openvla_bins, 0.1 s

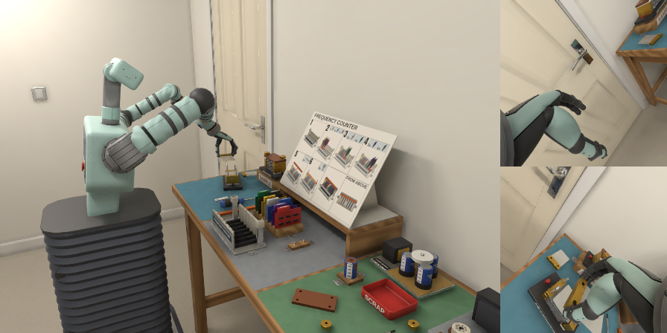R -109 -57 1722, 0 94 33, 96 -10 27, 51, tips 13 6 105, 18 69 105, 3 70 105. L -314 -237 2096, 3 94 33, -97 11 -23, 66, tips 13 0 105, 18 -79 105, 3 -79 105. Base. Camera 658, -2 -94 -33

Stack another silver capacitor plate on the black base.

131 134 134 130 135 130 114 128 128 128 128 128 128 128 128 128 128 128 128 128 128 128 210 128 128 128 128 128 128 128 128 128 128 128 128
